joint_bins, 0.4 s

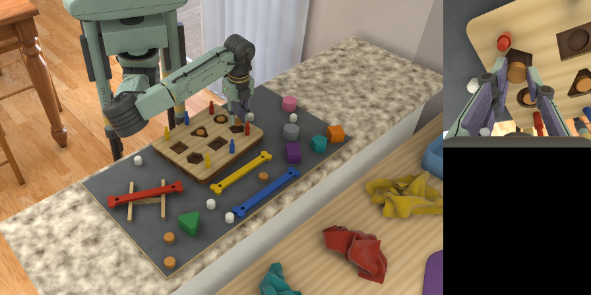R joints 18 105 -65 122 117 -102 99, 474 261 87, -1 0 -100, 19 -98 -1, 24. Torso joints 576. Base. Camera 1500 -88 954, -71 20 -68, 28 96 0

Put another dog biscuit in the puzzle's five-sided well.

129 126 126 130 126 129 128 46 128 128 128 128
